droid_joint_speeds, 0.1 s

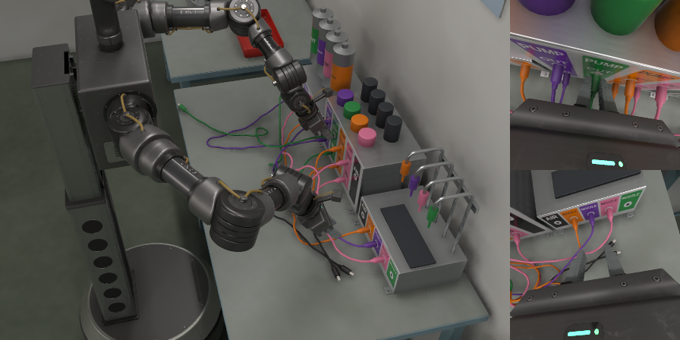R joints 97 65 -118 116 -42 -32 -50, 547 -411 159, 59 0 -81, 0 -100 0, 34. L joints 94 -7 -122 71 -54 -19 -10, 665 -9 133, 56 -1 -83, -1 -100 0, 15. Torso joints 787. Base. Camera 105 -1381 1420, 16 69 -70, 97 -23 -1

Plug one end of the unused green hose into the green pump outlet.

[0.01, 0.01, 0.00, 0.03, -0.01, -0.02, 0.01, 0.69, -0.01, 0.03, 0.05, 0.04, -0.03, -0.04, -0.01, 1.00, 0.001, 0.000, 0.000, 0.00]
